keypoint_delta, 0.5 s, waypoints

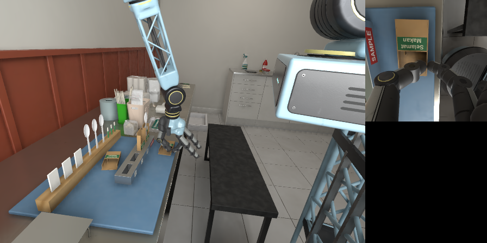R -22 445 769, 1 98 20, 98 2 -17, 0, tips 0 -11 174, 30 122 159, 0 11 178, -30 120 161. Base. Camera 482, 2 37 93, 100 -7 0

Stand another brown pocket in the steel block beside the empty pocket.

R510464492471495504469501499t500501500i500486511m500495499r500492505 B500500500
